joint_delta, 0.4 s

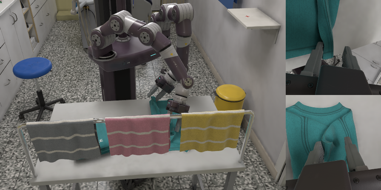R joints -22 51 36 55 -53 49 86, 566 -129 849, 27 -54 -80, -46 -80 39, 44. L joints -18 56 6 119 -94 -42 83, 308 -47 844, -26 -62 -74, -37 -64 67, 40. Torso joints 724. Base. Camera 1277 -783 1696, -68 47 -57, 58 82 -1

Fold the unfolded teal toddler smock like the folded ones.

R491426511548524492494503 L544440479538421527547502 B500500500
